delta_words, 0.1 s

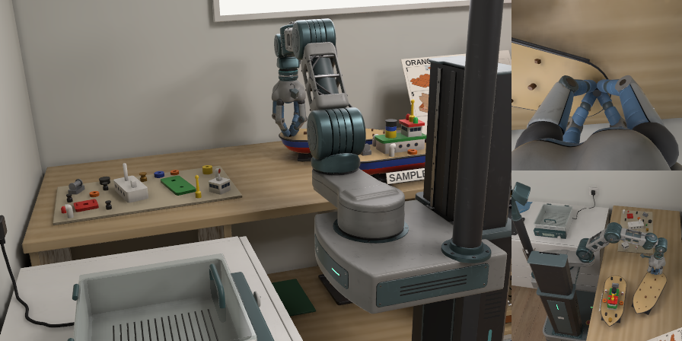R 85 461 1719, 0 100 0, -80 0 61, 8, tips 0 -13 157, 14 0 158, 0 13 158, -13 0 157. Base. Camera 557, -1 32 95, 100 4 0

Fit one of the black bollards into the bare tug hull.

R down 4 close 8t500508496i487500493m500487493r511500495 B500500500
